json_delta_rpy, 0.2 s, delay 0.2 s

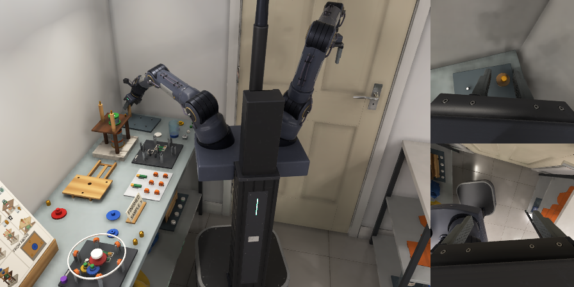R 241 -368 509, 0 0 -100, 0 -100 0, 110. L 681 588 81, 36 47 -81, 80 -61 0, 40. Base. Camera -1355 309 1165, 82 -10 -56, -11 -99 2

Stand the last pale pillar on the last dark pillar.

{"left": {"grip": 0.00}}
